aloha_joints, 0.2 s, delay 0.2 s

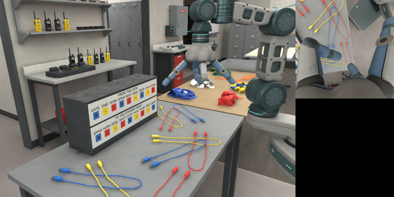R joints 39 -47 -10 98 -6 91 -76, 462 -60 342, 0 0 -100, 0 100 0, 29, tips 0 -24 127, 124 0 139, 0 24 127, -124 0 138. Torso joints 585. Base. Camera 647 767 571, 1 -95 -31, -100 0 -2
[0.681, -0.816, -0.167, 1.714, -0.104, 1.595, -1.332, 0.18, 0.000, -0.024, 0.127, 0.124, 0.000, 0.139, 0.000, 0.024, 0.127, -0.124, 0.000, 0.138, 0.585, 0.000, 0.000, 0.000]

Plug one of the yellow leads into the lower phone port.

[0.683, -0.820, -0.166, 1.715, -0.087, 1.593, -1.347, 0.19, 0.000, -0.025, 0.127, 0.124, 0.000, 0.138, 0.000, 0.025, 0.127, -0.124, 0.000, 0.138, 0.585, 0.021, -0.001, -0.107]
